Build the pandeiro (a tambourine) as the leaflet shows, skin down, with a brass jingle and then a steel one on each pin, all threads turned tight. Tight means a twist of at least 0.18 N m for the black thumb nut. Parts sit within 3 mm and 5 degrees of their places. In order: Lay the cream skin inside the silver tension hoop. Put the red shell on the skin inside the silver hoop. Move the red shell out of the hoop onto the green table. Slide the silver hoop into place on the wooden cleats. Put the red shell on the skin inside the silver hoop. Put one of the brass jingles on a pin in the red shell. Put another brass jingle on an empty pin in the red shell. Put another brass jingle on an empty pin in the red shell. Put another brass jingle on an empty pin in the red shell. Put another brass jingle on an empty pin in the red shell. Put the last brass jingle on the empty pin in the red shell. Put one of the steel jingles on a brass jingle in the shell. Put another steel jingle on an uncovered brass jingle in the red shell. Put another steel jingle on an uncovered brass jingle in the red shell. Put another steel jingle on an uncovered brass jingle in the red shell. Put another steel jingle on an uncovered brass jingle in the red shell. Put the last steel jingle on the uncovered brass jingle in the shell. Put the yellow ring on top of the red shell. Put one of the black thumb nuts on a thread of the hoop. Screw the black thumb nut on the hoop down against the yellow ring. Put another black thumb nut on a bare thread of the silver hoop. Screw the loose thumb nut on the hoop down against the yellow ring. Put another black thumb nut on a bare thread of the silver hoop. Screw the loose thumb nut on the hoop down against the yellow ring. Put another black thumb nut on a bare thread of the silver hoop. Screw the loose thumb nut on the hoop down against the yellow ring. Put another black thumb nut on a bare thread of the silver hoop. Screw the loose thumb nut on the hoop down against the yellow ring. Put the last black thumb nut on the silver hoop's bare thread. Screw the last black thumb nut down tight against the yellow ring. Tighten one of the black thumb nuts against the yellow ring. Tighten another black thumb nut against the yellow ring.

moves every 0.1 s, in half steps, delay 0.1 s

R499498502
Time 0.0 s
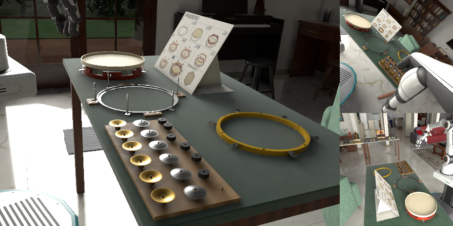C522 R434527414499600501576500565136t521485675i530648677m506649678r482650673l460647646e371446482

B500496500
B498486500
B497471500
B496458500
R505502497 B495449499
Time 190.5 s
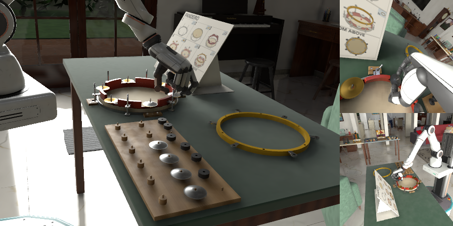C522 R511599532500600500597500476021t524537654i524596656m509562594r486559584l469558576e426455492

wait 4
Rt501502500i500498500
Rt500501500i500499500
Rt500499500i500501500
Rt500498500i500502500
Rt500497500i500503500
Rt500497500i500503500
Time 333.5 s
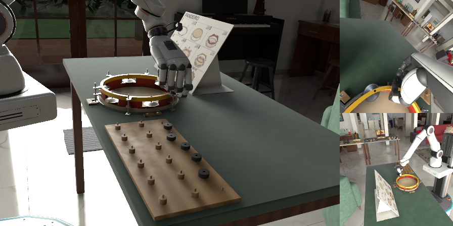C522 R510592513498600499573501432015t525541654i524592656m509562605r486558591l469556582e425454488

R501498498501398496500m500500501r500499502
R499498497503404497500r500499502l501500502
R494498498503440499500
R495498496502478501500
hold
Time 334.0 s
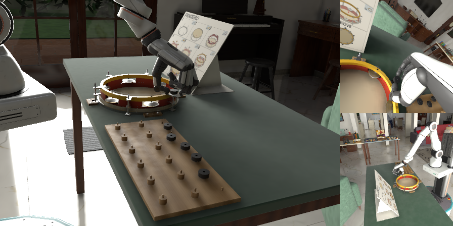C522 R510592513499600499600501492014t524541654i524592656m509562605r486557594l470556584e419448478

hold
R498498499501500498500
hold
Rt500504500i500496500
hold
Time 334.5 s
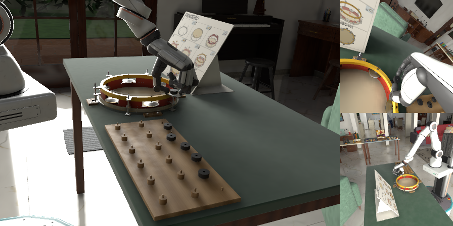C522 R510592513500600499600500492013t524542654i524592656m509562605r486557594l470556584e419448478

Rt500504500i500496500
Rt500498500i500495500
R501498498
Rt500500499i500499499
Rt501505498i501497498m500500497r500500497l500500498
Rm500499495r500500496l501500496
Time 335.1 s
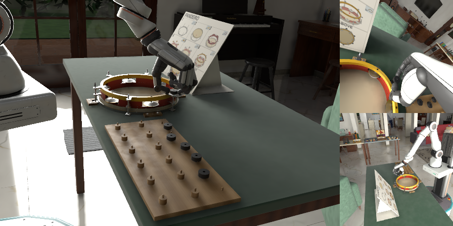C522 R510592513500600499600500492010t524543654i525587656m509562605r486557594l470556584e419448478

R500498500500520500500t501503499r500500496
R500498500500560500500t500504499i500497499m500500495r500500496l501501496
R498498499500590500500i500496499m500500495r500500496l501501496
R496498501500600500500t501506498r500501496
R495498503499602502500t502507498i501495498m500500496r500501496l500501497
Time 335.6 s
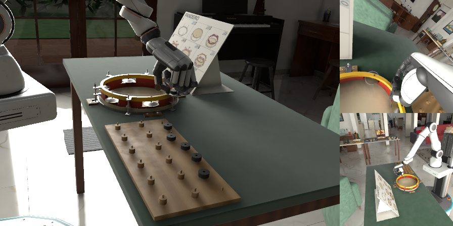C522 R510591513500600500584500446009t524543654i525586656m509561597r486557587l470557578e423452486

R497500503499602502500t502508497m500500496r500501496l500501497
R497500501499600502500t501509497i501494497m500500496r500501496l500501497
R499498502499598502500i501493497m500501496r499501497l500501497
R499498502499600504500r499501497
R499500502501602503500t501510497i501491497m500502498r499502498l500501498
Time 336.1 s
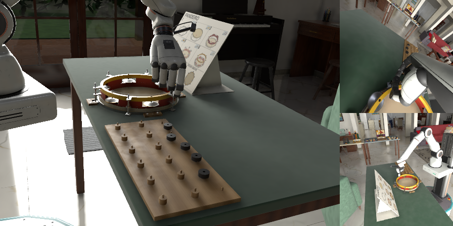C522 R509591513501600499504499400008t524545654i525586656m509562591r486558582l469559573e439466498

R499500502501600503500m500502498
R501498503501600503500
R502500501502600501500i502491496r500502499
R502500501502602501500
R502500501504600501500
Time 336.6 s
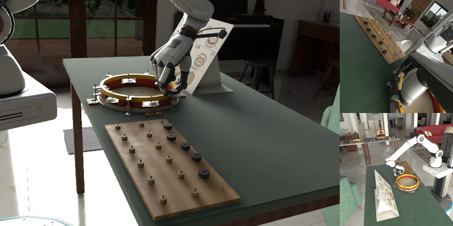C522 R510592514501600499421500439008t524546655i525586657m509564589r486560580l469559572e454478495

R503500499504602501500
R503498499504582501500
R501498498504540499500
R498498499503510499500
hold
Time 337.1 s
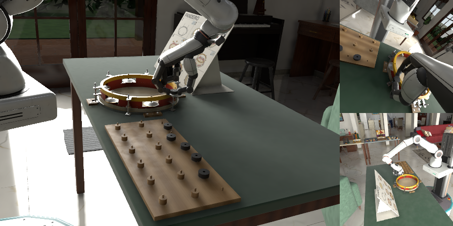C522 R510592514500600499400500501008t524546655i526586657m509564589r486561579l469559572e458479488

hold
R499500497502496501500t501505498i501495498
R499500497500492500500t500501500i500499500
R498500499501490498500t500499500i500501500
R498500499501486498500t500498500i500501500
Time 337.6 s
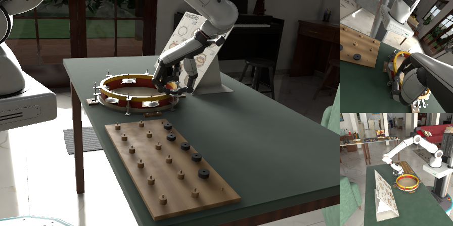C522 R510592514500600500400500497009t524545655i526587657m509564589r486561579l469559572e458479488

R499500497500474500500t500498500i500502500
R498498499500458500500t500497500i500502500
R496498499500430500500t500497500i500504500
R496498499498408499500t500498500m500499503r500499502l500499502
R496498499498398499500i499502500m500498509r500498506l500498505
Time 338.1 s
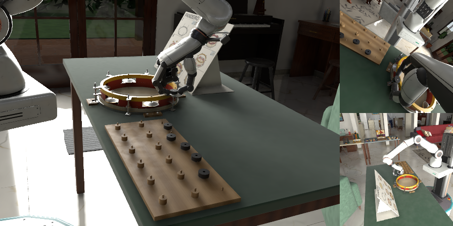C522 R510592514500600501411500454015t524541655i525591657m509564589r486561579l469559572e454478494

R499498497498394499500t500501500m500498512r500498505l501497508
R497498497496394499500m500499510r500498509l500499506
R497496497497394497500m500500507r500500505l500500502
R499496497499396497500m500500505r500501505l501500502
R501496498499396497500r500500503l501500502
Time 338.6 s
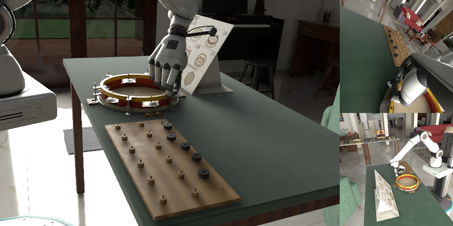C522 R510592513499600500491500400014t524542655i525592657m509561603r486558589l469557579e438465497

R501496498499394497500
R499496497499396497500r500499502l500500502
R501496496501396498500r500499502l500500502
R501496498501396498500
R501496498501396498500i500500499l501499501
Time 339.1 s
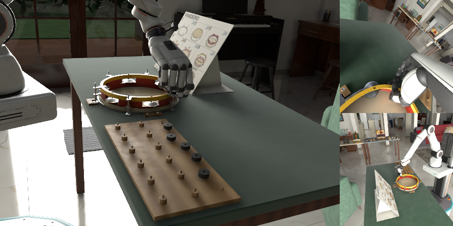C522 R511592513499600499579501439014t524542655i525592657m509561605r486558593l469557583e423452485

R499498497503404499500l501499501
R496498499503438499500
R495498496503478499500t500500499
Rl500500501
hold
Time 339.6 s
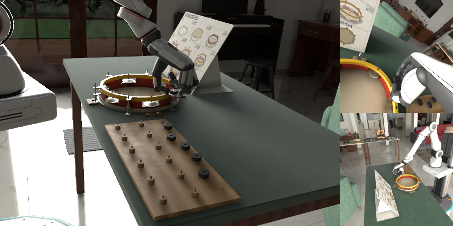C522 R510592513499600499600501492014t524542655i525592656m509561605r486557594l470556584e419448478

hold
hold
Rt500505500i500496500
hold
Ri500495500
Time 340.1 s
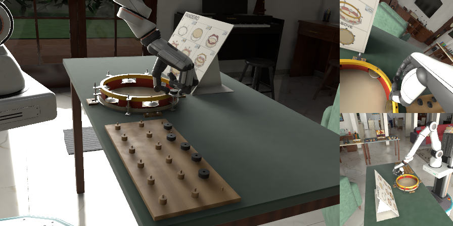C522 R510592513499600499600501492010t524544654i525589656m509561605r486557594l470556585e419448478

R500498500t500498500i501495500
Rt500499500i500499500
Rt501503498i501497498m500500498r500500498l501500498
Rt501508497i501495497m500499495r500500496l501500496
Rt501505498i501497498r500500496
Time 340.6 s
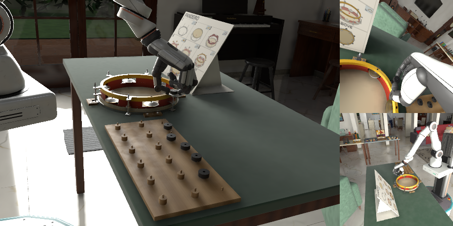C522 R510592513499600499600501492009t524544654i525587656m509561603r486557592l470556583e419448478

R500498500500518500500t500504499i500497499m500500495r500500496l501501496
R500498500500558500500m500500495r500500496l501501496
R498498499500590500500t501505499i500496499r500500496
R497498501500600500500t501507498m500500496r500501496l500501497
R497498501497602501500i501495498m500500496r499501496l500501497
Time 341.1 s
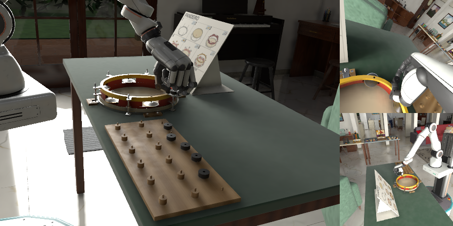C522 R510591513500600500579500439009t524544655i525586656m509561596r486557586l470557577e423452486

R497500503499602502500t502509497i501494497m500500496r499501496l500501497
R497500503499602502500i501493497m500501496r499501496l500501497
R497498501499600504500t502509497
R499500502501598504500t502510496i502491496m500502498r500502498l500501498
R499500502501600503500m500502498
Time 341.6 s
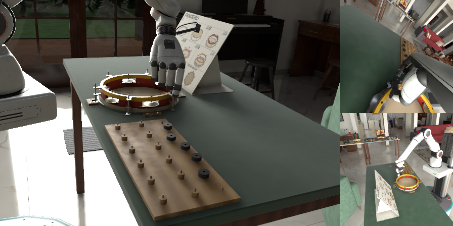C522 R510592513500600500495500400008t524545654i525587656m509562590r486559581l469559573e439465498

R499500502501602503500
R499500502501600503500t501509497r499502499
R502498501502600501500
R502498501502602501500
R502498501502600501500
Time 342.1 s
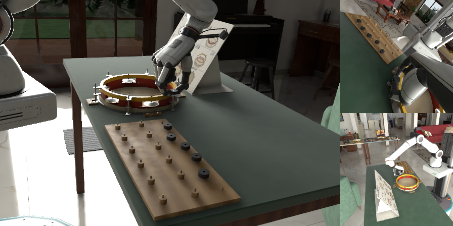C522 R510592514500600499415500448008t525545654i526586656m509564589r485561580l469559572e454478495

R502498501504600501500
R500498500504582501500
R501498498504540501500
R498498499503510499500
R498498499t501507497i501493497
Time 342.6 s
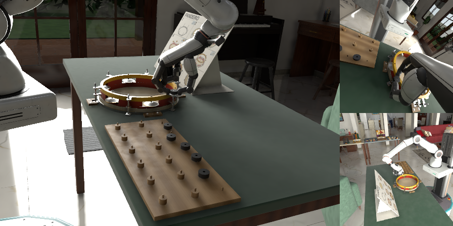C522 R510592514500600499400500501008t525545654i526586656m509564589r485561580l469559572e458479488

Rt500505498i500495498r500501499
R498498499502498501500t500503499i500497499
R498498499502496501500t500501500i500499500r500499500
R498500499500492500500t500499500i501501500r500499500
R498500499498488499500t500499500i500501500
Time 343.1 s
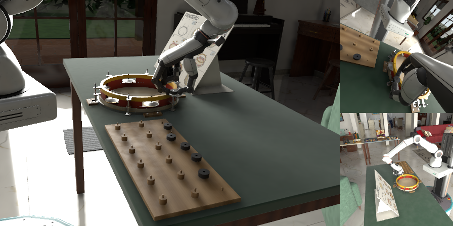C522 R510592514500600500400500498010t525544655i525588657m509564589r486560580l469559572e458479488

R498500499500482500500t500498500i500502500
R498498499500470500500t500497500i500503500
R498498499500448500500
R496498499500420500500t500499500i500502500m500499506r500499505l501498504
R494498498498402499500i499501500m500499508r500498505l500498504
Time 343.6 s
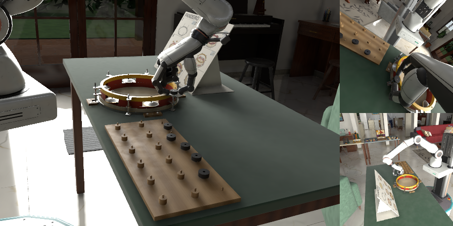C522 R510592514499600501410500457015t525541655i525591657m509563590r486560581l469559573e455479493

R496498499499394497500m500499508r500496507l501497508
R499498497499394497500m500500509r500498508l500499505
R499496496496394499500m500500508l501500505
R499496496496394499500m499499506r500501505l501500502
R499496497499394497500t499500500m499500503r500500503l501500502
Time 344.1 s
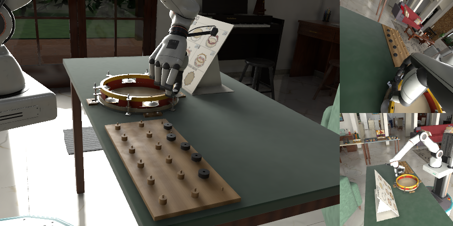C522 R510592513499600500488500401014t525541655i524592657m509562604r486557591l469557582e441467498

R499498497499394497500m500500502l500500502
R499496497499394497500m500500501l500500502
R501496496499396497500r500500501l500499502
R501496498501396498500l501499501
R501498498501396498500
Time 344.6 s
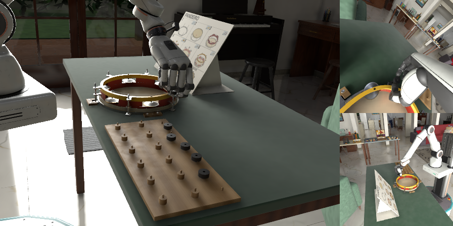C522 R511592513498600499578500438014t524541655i525592657m509562605r486557594l469556584e424453487

R501498498503398499500
R496498499503416499500
R494498498503456499500
hold
hold
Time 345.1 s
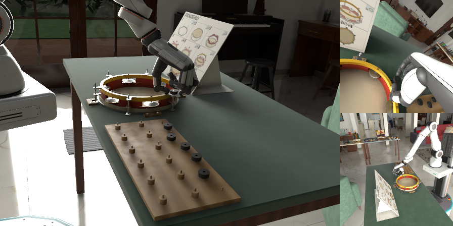C522 R510592513499600499600501493014t524541655i525592657m509562605r486557594l470555584e419448478

R499498497t500502500i500498500
Rt500505500i500495500
Ri500495500
Rt500499500i500494500
Rt500499499i500499499
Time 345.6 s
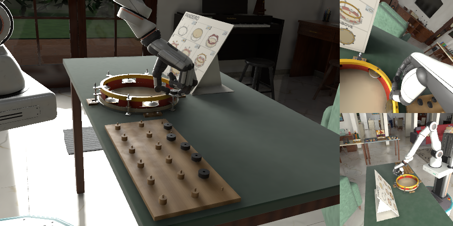C522 R510592513499600499600501492011t524542655i525588657m509561605r486557594l470555584e419448478

Rt501502498i501496498m500500499r500501499l500500499
Rt501507497i501494496m500500496r500500496l500500497
Rt501509497i501491496m500500495l501500496
R498498499500502500500m500500495r500500496l501501496
R500496500501534498500t501509497m500500495r500500496l501501496
R499496497501576498500i501492497m500500496r500500496
R498496499500596500500m500500496r500501496l500501497
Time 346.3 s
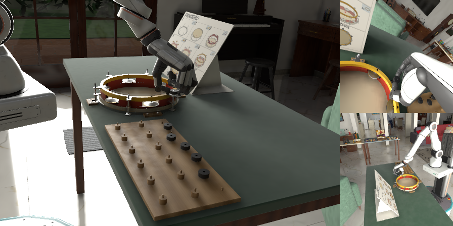C522 R510592513500600500596500474008t524544654i525586656m509562598r486557588l470557579e420450482

R497498501499600502500m500500496r500501496l500501497
R497498501499600502500
R497498503499600502500m500500496r499501496l500501497
R497498503499600504500
R497498503499600504500m500501497r499501497l500501498
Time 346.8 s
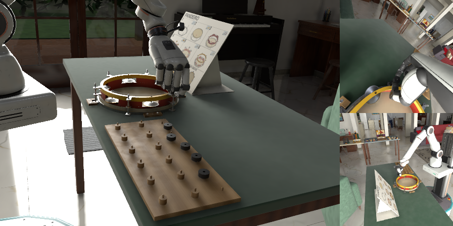C522 R510592513501600500534500406008t524545654i525586657m509562592r486558582l469558574e433461495

R499498502499600502500m500502498r500502498l500501498
R499498502499602502500
R499498502502600501500
R499498502502600501500r499502499
R502498501502600501500
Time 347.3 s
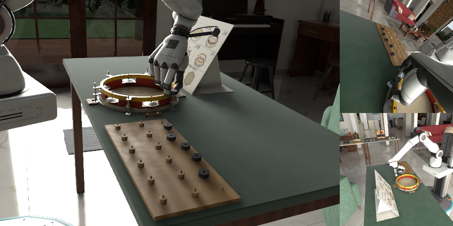C522 R509592514501600499442500419009t525545654i525586657m509564589r486560580l469559572e450475497

R502498501504600501500
R502496501504598501500
R502496501502596501500
R502496501502568501500
hold
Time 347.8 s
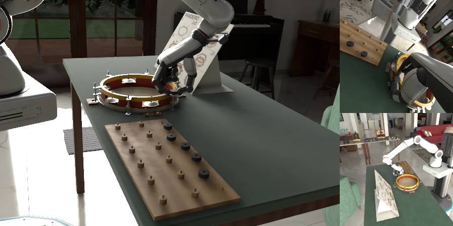C522 R510592514499600498400499496009t525545654i525586657m509564589r485561579l469559572e458479488

hold
R498496499503496499500t500507498
R498498499503492499500t500503499i501497499
R498498499501490498500t500499500i500501500
R499498497500486500500
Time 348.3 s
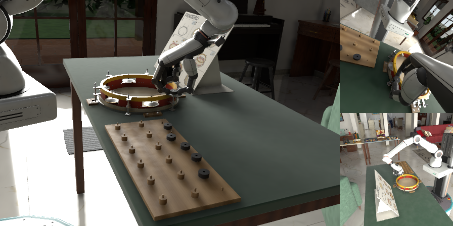C522 R510592514500600500400500498009t525545655i525587657m509564589r485561579l469559572e458479488

R499498497500474500500t500498500i500502500
R498498499498458499500t500498500i500502500
R496498499498430499500t500497500i500503500
R496500499498406499500t499499500i499503500m500499502r500499502l500499502
R496498499498396499500m500499508
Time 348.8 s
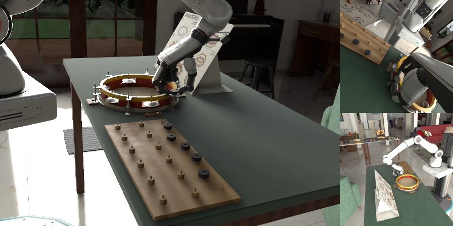C522 R510592514500600501411500455014t525541655i525590657m509564589r485561579l469559572e454478494

R497498497498394499500i500501499m500499508r501497508l501497507
R497498495498394499500m500500509r501498506l500498504
R497498497498394499500m500500508r501496506l501498508
R499496497499396497500m500500507r500498505
R499496496499394497500m500500503l502499506
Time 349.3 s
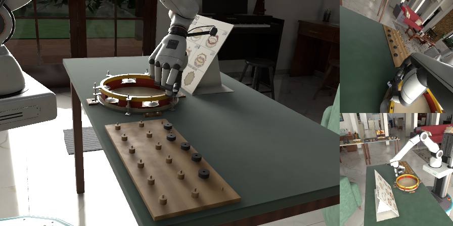C522 R510592513498600501490501401014t524542655i525592656m509562602r487556588l469556580e438465497

R499496496499392497500m500500502
R501498498499396497500r500501502
R501498498499396497500r500501502
R501498498501396498500
R499496497503398499500r499501502
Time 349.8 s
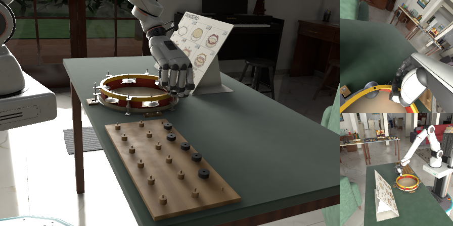C522 R510592513498600499579500439014t524541655i525592656m509562605r486557593l470555585e423452485

R499498497503402499500
R495498496503438499500
hold
R498498499
hold
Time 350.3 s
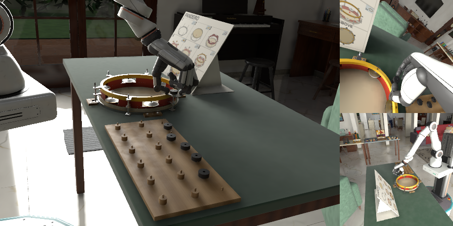C522 R510592513499600499600501492014t524541655i525592656m509562605r486557594l470555585e419448478

R498498499501500498500t500502500i500498500
Rt500505500i500495500
hold
Rt500499500i500495500
Rt500499499i500499499
